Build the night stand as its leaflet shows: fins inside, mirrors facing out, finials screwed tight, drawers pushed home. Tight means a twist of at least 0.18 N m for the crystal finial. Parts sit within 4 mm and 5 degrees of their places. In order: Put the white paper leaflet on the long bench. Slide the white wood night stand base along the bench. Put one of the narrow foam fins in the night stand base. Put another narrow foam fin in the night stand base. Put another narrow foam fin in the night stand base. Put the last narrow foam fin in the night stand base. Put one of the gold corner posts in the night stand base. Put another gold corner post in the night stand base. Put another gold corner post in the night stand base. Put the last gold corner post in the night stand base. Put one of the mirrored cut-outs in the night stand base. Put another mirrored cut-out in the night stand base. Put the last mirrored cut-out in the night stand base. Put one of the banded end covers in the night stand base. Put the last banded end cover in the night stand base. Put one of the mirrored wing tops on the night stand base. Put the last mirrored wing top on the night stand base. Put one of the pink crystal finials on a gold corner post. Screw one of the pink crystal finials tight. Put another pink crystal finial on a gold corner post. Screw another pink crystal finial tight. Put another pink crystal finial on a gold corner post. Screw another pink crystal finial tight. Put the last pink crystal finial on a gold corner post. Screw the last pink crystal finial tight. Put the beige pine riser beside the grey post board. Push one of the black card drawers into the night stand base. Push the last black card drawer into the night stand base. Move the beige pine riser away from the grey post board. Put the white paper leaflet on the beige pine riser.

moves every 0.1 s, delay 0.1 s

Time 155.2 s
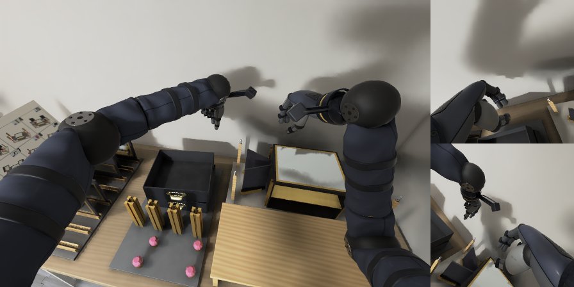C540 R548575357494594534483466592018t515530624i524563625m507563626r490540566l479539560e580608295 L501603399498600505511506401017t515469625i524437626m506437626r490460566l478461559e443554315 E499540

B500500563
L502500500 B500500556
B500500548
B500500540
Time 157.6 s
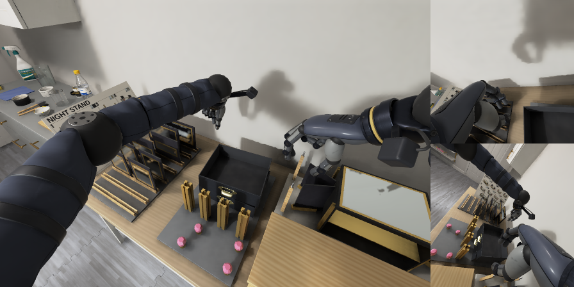C540 R543576322493599509431488571043t515518624i524575625m507576626r490540566l479539560e615589283 L501603400498600506511506401017t515469625i524437626m506437626r490460566l478461559e446554317 E499540

R461546510497487497500
R467550509498489497500
R475554507498491498500
R482557505499493498500
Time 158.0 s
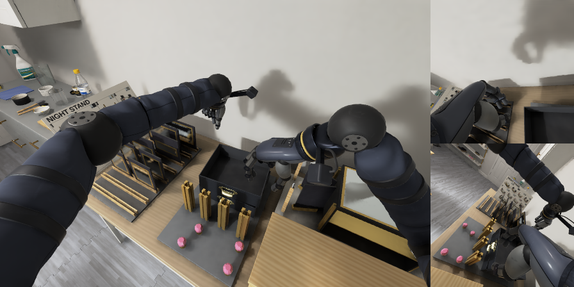C540 R525598325498600501416498554043t515518624i524575625m507576626r490540566l479539560e603600286 L502603400498600506511506401017t515469625i524437626m506437626r490460566l478461559e446554316 E499540

R490554503500496499500
R495548502500498499500
R499537501500499500500
R500525500
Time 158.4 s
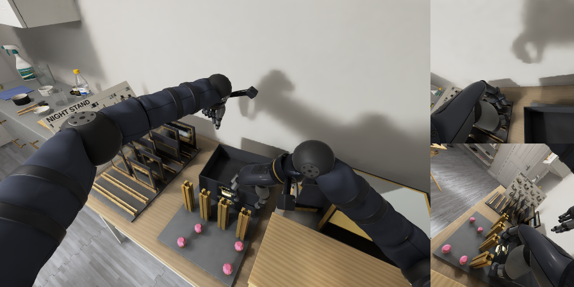C540 R521620326500600499413501549043t515518624i524575625m507576626r490540566l479539560e603608278 L502603400498600505511506401017t515469625i524437626m506437626r490460566l478461559e446554316 E499540

R500513499
hold
R500500500
hold
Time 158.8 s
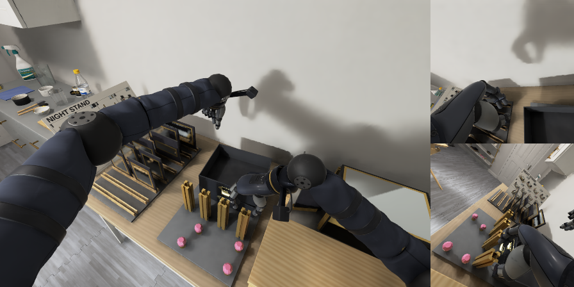C540 R522624326500600500413500549043t515518624i524575625m507576626r490540566l479539560e604609276 L502603400498600505511506401017t515469625i524437626m506437626r490460566l478461559e446554316 E499540

R500501500
R500507500
R500514500
R500519500
R500521499
